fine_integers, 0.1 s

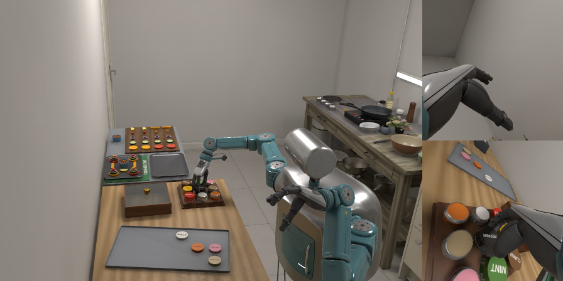R 270 -630 55, 0 0 -100, 87 50 0, 44, tips 14 16 125, 25 76 125, 6 76 125. L 456 259 468, 88 9 -46, -45 -8 -89, 96, tips 15 12 123, 21 -106 124, 4 -106 125. Base. Camera 1036 1012 1059, -41 -83 -38, -90 44 3
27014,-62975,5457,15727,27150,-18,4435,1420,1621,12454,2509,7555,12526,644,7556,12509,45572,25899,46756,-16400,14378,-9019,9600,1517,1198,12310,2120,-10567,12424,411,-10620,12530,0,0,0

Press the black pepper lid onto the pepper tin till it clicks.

26963,-62950,5629,15709,27143,-1,4575,1420,1521,12454,2509,7755,12526,694,7608,12485,45507,25963,46786,-16400,14375,-9029,9600,1517,1198,12310,2120,-10567,12424,411,-10620,12529,-1,5,-2
